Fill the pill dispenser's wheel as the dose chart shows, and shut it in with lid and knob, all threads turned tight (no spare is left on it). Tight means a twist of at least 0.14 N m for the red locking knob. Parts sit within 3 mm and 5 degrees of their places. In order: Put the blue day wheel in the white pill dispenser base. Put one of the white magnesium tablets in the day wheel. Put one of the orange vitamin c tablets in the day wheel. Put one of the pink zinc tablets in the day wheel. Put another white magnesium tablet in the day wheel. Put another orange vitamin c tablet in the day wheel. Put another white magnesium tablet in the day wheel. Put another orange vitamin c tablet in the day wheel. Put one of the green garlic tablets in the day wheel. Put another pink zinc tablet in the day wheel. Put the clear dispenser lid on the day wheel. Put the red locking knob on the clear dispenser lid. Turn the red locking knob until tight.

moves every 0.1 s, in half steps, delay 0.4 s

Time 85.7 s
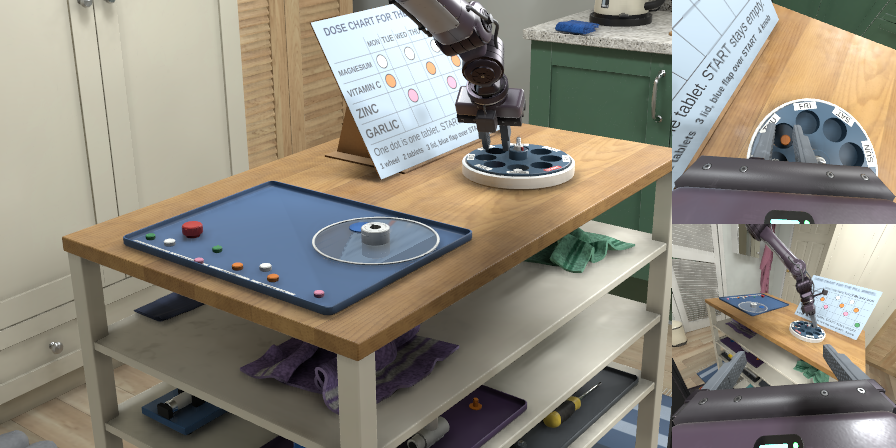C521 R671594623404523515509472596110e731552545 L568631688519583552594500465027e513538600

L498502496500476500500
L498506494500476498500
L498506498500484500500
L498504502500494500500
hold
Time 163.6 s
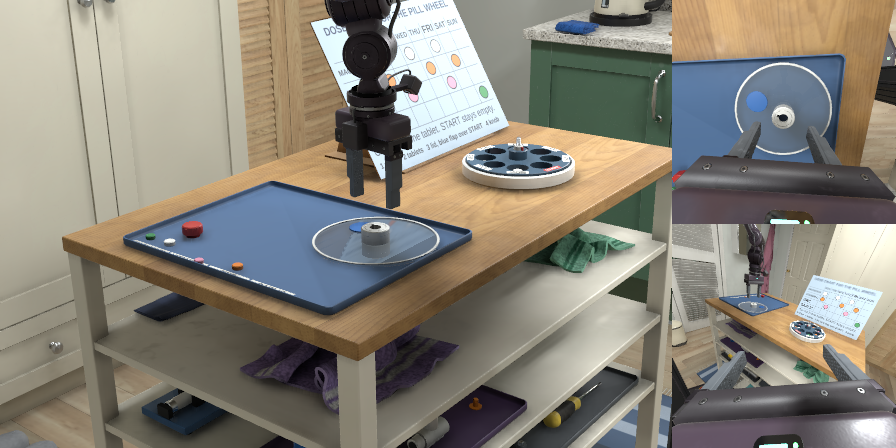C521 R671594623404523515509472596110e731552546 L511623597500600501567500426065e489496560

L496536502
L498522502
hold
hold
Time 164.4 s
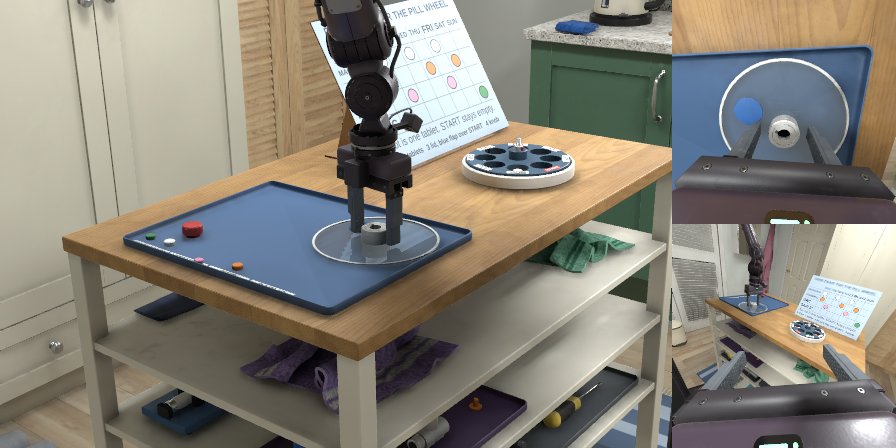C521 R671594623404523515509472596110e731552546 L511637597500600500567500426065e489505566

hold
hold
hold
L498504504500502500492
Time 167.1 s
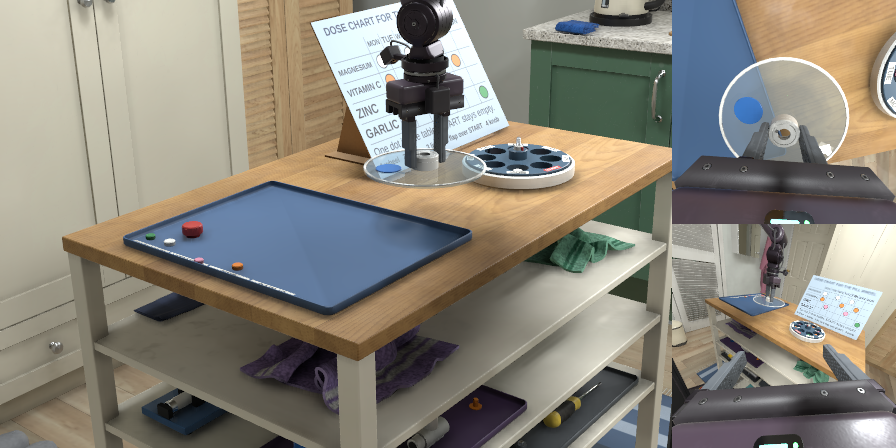C521 R671594623404523515509472596110e731552546 L533617623500600500585500553041e491510574

L543504556500438500500
L543504556500438500500
L543506558500438500500
L543506558500438500500
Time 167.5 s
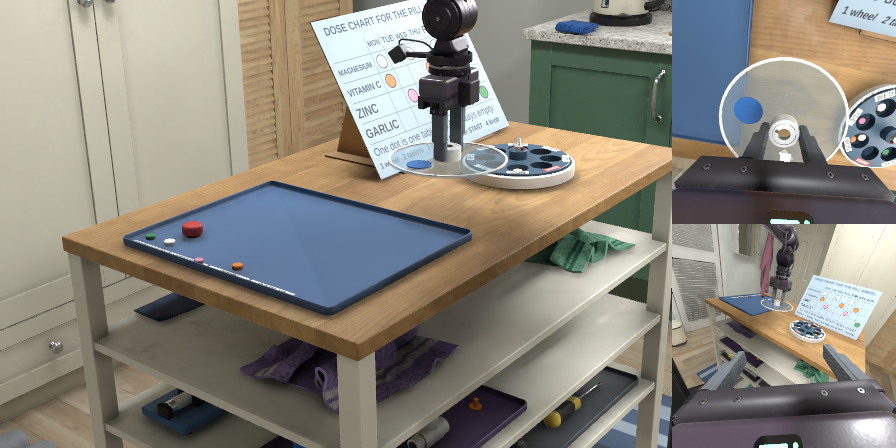C521 R671595623404523515509472596110e731552546 L542617634499600500552501586041e495519585

L543506556500438500500e541510552
L545506556502438500500e543496556
L545506556502438500500e545492556
L543506556500440500500e549494554
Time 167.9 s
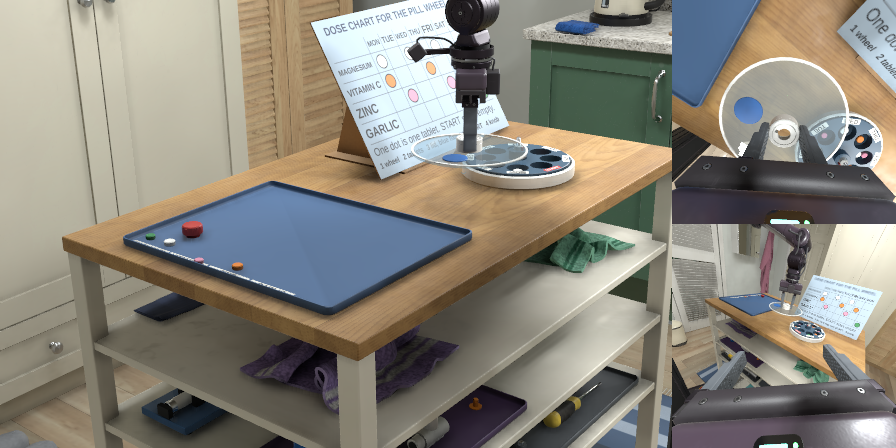C521 R671594623404523515509472596110e731552546 L552618646499600499507501600041e503526596

L543504556500438500500e552498550
L543504556500438500500e554494547
L541506552500442500500e556498543
L536504548500448500500
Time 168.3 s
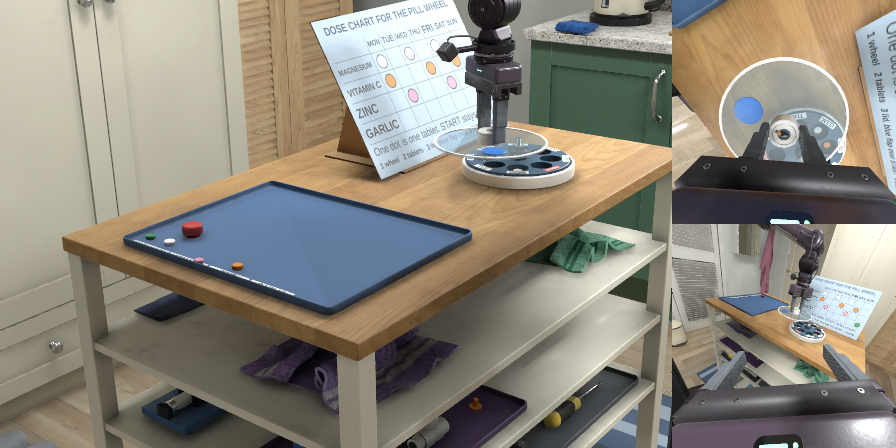C521 R671594623404523515509472596110e731552545 L564618659499600500455500589041e515527611

L528504537500462500500
L515504525500474500500
L507504516500486500500
L504504510500492500500
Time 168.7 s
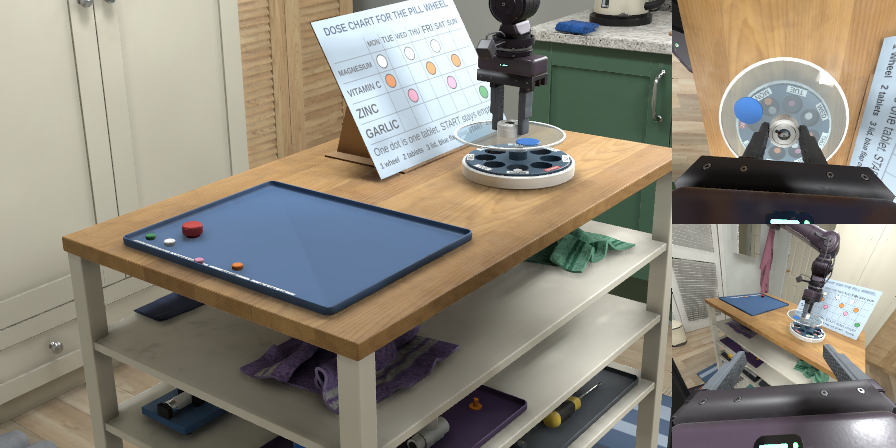C521 R671595623404523515509472596110e731552545 L573618670499600499421500562041e527527620

hold
L500504506500498498500
hold
hold
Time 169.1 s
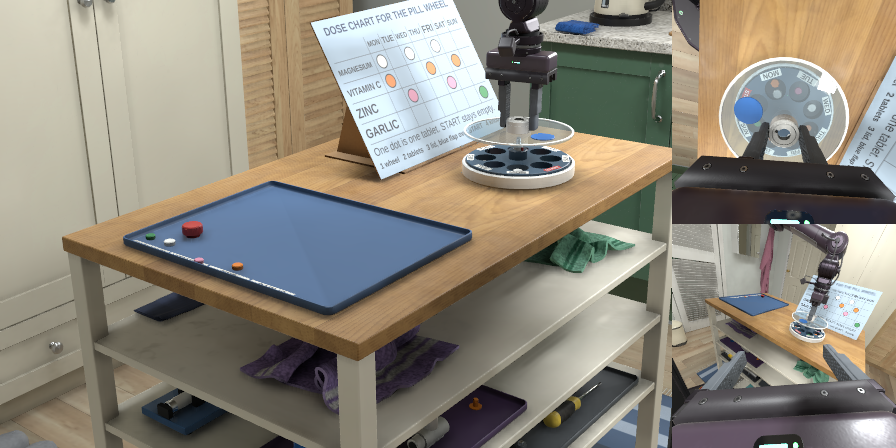C521 R671594623404523515509472596110e731552545 L576618674499600500414499550041e532528622

hold
L500518506500498500500
L500530508500494500500
L500536506
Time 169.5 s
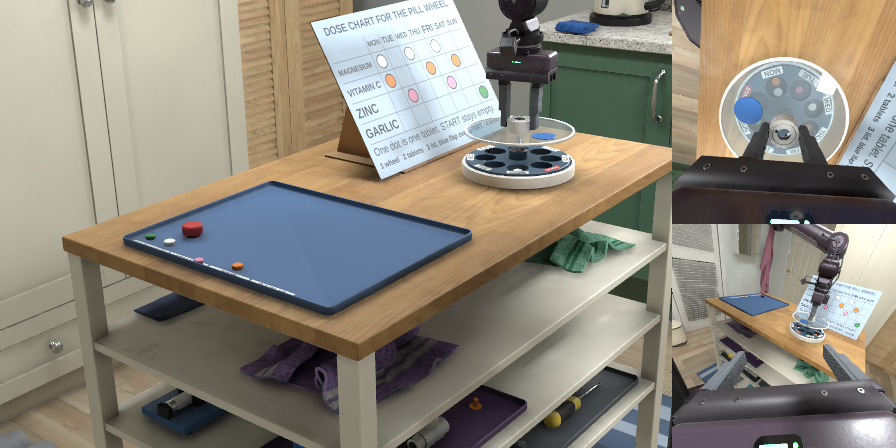C521 R671594623404523515509472596110e731552545 L576618674500600500413500549041e531528622

L498536506
L498536504
L498534504
L498530502
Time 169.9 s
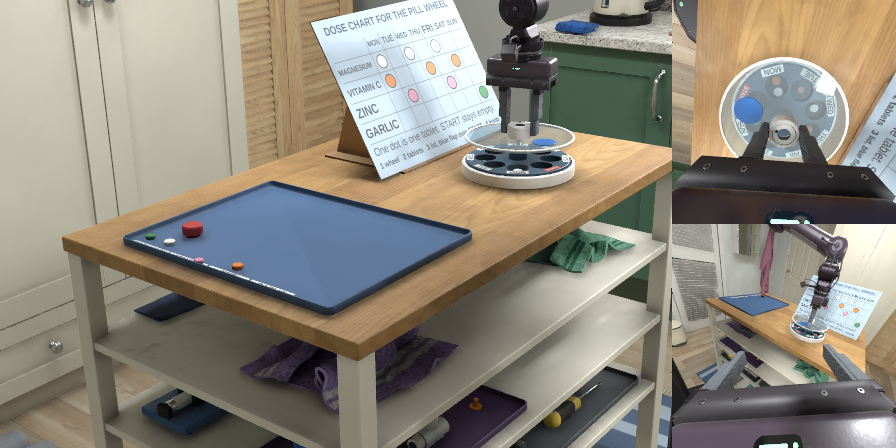C521 R671594623404523515509472596110e731552545 L576623675500600500412500547041e534530622

L498524502
L500514506
hold
hold
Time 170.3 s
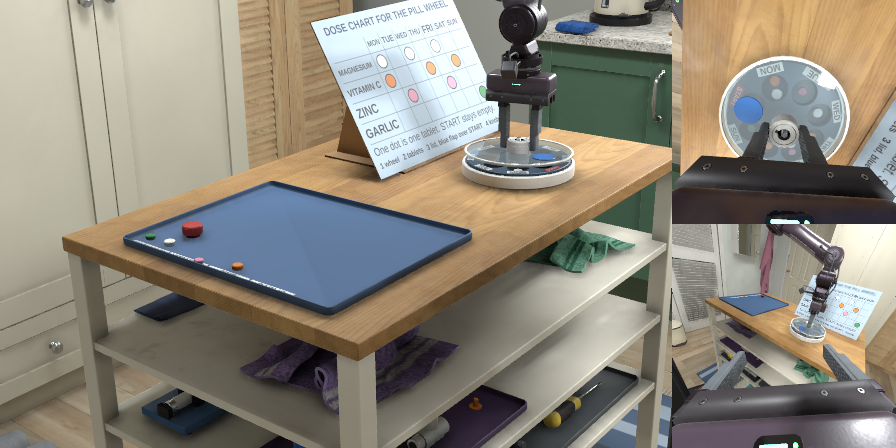C521 R671594623404523515509472596110e731552545 L576629675500600500412500547041e535532622

L500508504500500500490
hold
hold
L500508504500500500515
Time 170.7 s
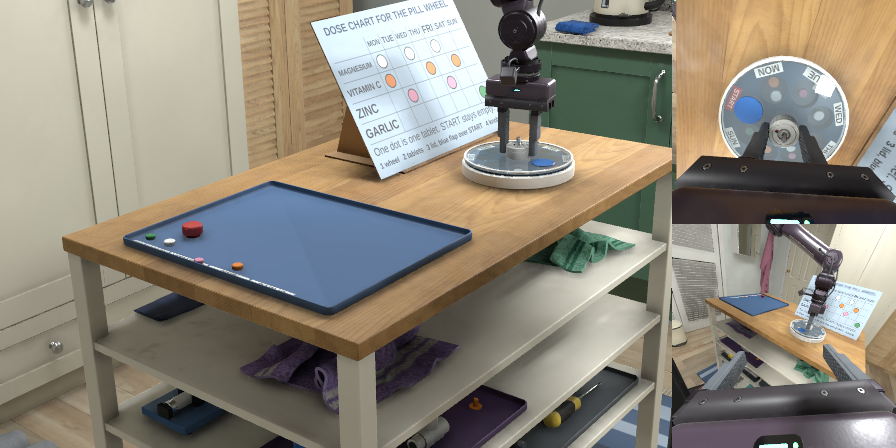C521 R671594623404523515509472596110e731552545 L576630675500600500412500547041e536533622

hold
hold
hold
hold
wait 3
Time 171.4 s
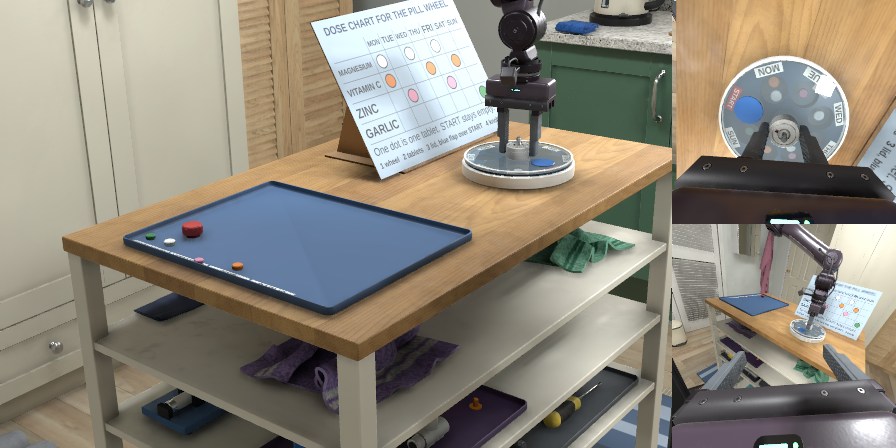C521 R671594623404523515509472596110e731552545 L576631675500600500412500547056e536533622

L496484504500502500500
L492462500498504500500
L467444490498508500500
L441440475500512500491
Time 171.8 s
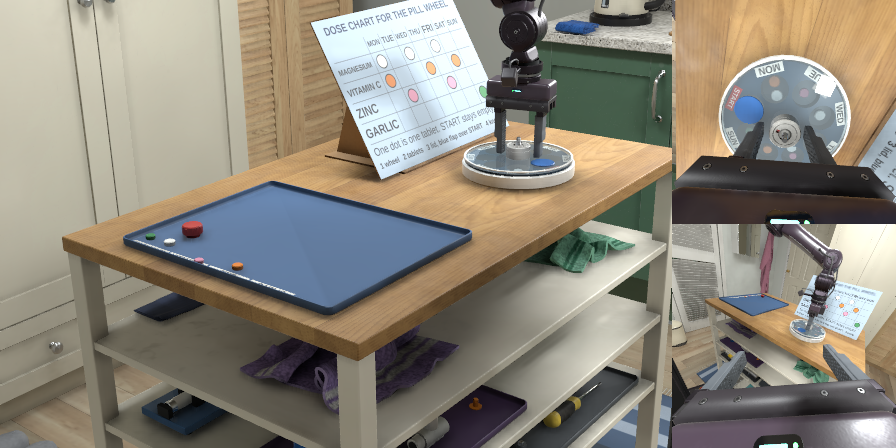C521 R671594623404523515509472596110e731552545 L576631675500600500412499547056e536533621

L410458460500514500500e410464456
L387484449498516498500e407468440
L381500446498516498500e413472430
L381506446500516500500
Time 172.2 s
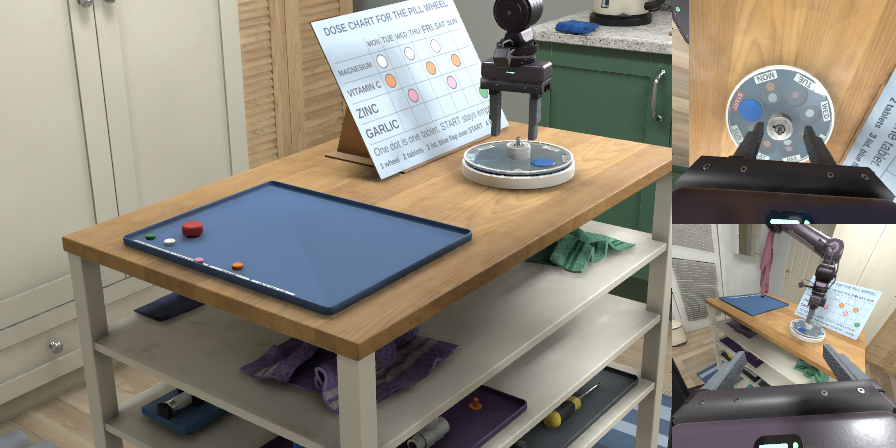C521 R671595624404523515509472596110e731552545 L570619671499600500415499552056e526528618

L381506446498514500500
L381506448498514500500
L381504448500516500500
L381506446500516500500
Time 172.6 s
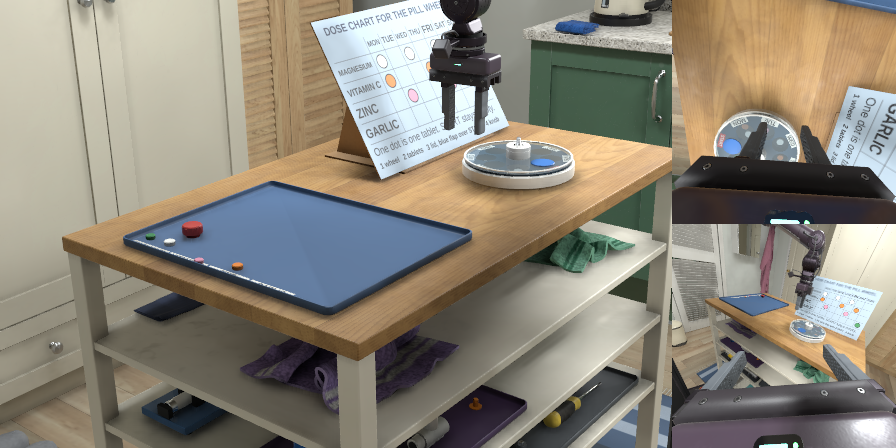C521 R671594623404523515509472596110e731552545 L544616659500600501422499562047e506522603

L379506444498514500500
L379504446498514500500
L379504446500516500500
L379506446500516500500
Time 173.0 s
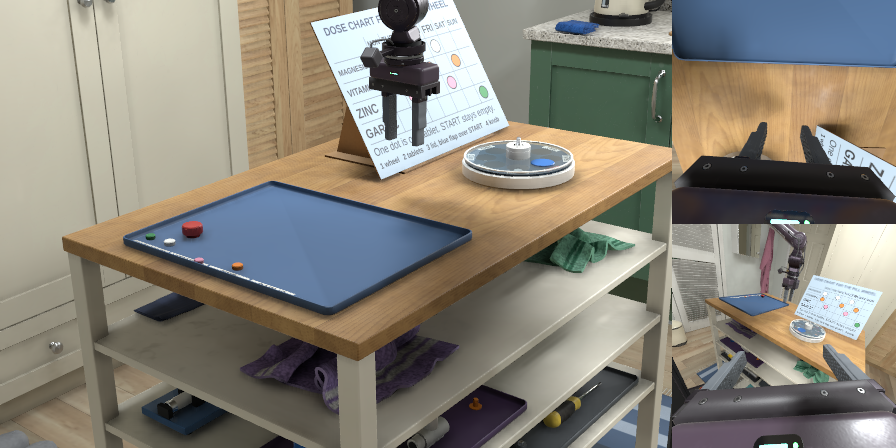C521 R671594623404523515509472596110e731552545 L522616648500600500429499570047e497517591

L379506446500514500500
L379506446500514500500
L377504448500516500500
L377504448498516500500
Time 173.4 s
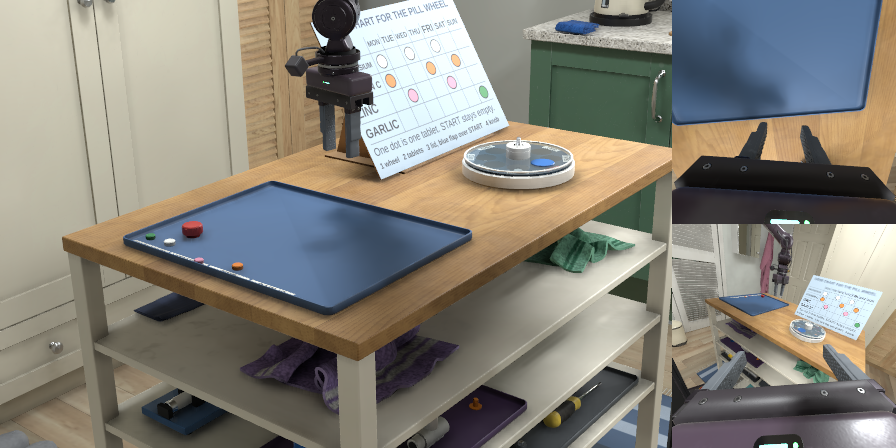C521 R671594623404523515509472596110e731552546 L492616633500600500438500579047e490509575

L377508448498516500500
L379514450500516500500
L396524457500514500500
L414534468500512502500
